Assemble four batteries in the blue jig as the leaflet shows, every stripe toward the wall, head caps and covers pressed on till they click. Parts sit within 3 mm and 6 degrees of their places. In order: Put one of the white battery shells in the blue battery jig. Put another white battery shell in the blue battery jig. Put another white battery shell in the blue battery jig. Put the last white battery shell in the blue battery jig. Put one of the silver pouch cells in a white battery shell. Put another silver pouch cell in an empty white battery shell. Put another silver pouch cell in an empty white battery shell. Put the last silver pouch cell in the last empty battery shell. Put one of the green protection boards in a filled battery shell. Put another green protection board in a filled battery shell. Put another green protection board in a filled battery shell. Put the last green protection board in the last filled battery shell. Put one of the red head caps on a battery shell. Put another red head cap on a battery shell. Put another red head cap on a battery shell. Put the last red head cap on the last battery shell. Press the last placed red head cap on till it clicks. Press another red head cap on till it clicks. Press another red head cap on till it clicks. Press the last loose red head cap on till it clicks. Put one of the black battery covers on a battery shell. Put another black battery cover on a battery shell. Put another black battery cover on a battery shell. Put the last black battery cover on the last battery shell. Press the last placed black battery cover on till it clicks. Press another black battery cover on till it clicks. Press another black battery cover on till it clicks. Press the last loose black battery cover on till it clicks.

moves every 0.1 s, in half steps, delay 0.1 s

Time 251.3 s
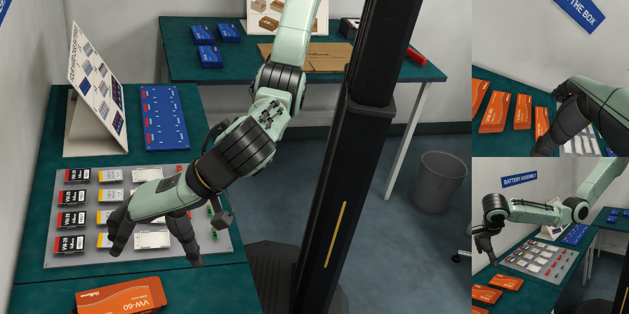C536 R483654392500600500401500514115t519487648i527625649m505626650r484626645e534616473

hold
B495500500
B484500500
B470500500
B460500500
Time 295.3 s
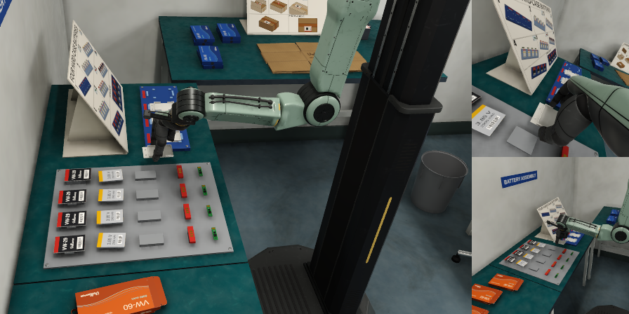C536 R460711545475597493476501597032t520521648i519591649m508553580r486550571e570658537

R488500610503502500500
R488500610
R487500611
R485500609501502502500
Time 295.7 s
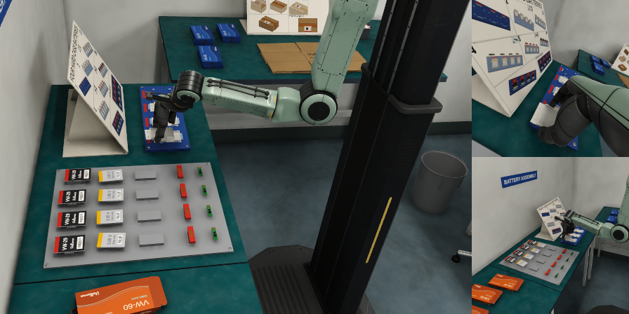C536 R458711569475597493476501597032t520521648i519591649m508553580r486550571e569657539

R485498609501504502500
R485500609
R485500609
R485500609
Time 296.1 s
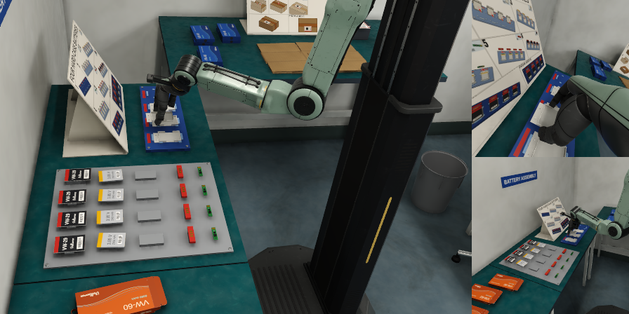C536 R454711593475597493478501597032t520521648i519591649m508553580r486550571e562657543

R485498609503502500500
R485498609
R485498609
R486502607
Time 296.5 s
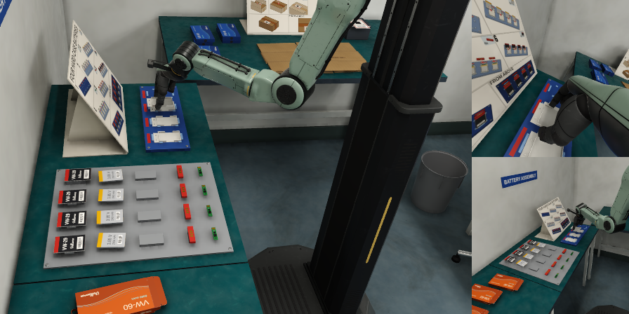C536 R451711620475597494478501598032t520521648i519591649m508553580r486550571e550653554

R486504604
R488508593
R489516577
R493522555502502499500
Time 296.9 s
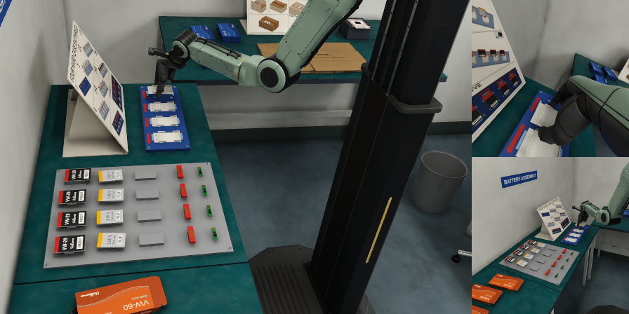C536 R448712640475597494478501598032t520521648i519591649m508553580r486550571e543649564

R495524531
R497520512501502502500
hold
hold
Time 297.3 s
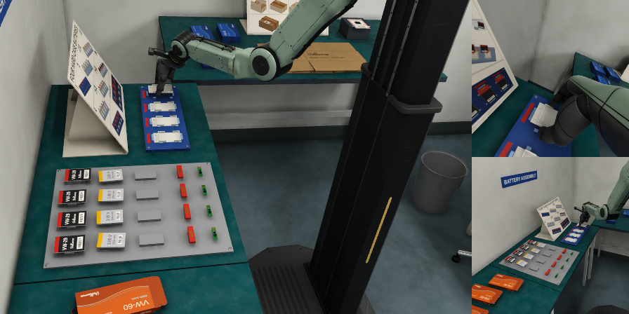C536 R447717648475597494479501598032t520521648i519591649m508553580r486550571e538645570

hold
R500500500
R498502501502500499500
R498506501502500496500
